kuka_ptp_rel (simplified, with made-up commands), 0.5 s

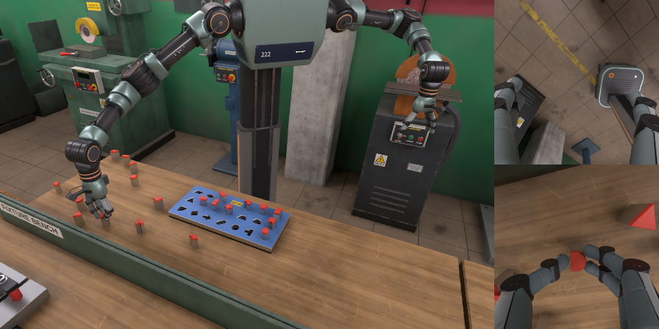R joints -3 59 51 67 -68 108, 312 -701 46, 0 0 -100, -81 -59 0, 17, tips 0 -18 145, 12 16 147, -12 16 146. L joints -23 84 112 -104 71 -67, 368 465 191, 0 0 -100, 0 -100 0, 126, tips 0 75 145, 12 -74 147, -12 -74 147. Torso joints 909. Base. Camera 1202 -515 730, -80 28 -53, 32 95 0

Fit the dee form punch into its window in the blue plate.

R: PTP_REL {A1 0.50, A2 -0.43, A3 -0.57, A4 -0.48, A5 0.07, A6 -0.32}
R: GRIP(0.0)
R: SET_thumb({thumb_x 0.0, thumb_y 8.2, thumb_z -2.4})
R: SET_index({index_x 0.0, index_y -7.0, index_z -1.8})
R: SET_middle({middle_x 0.0, middle_y -6.4, middle_z -2.0})
L: PTP_REL {A1 0.16, A2 -0.20, A3 0.01, A4 -0.12, A5 0.23, A6 -0.03}
